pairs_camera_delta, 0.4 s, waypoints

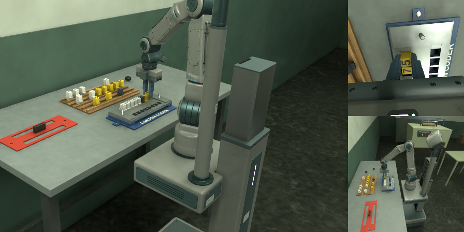R -115 -100 1740, -8 90 43, 81 31 -50, 19. Base. Camera 723, 7 -90 -43

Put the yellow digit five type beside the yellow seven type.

position x=+0 y=+6 z=+3 grip=-10 | base forward=+0 left=+0 turn_left=+0.0
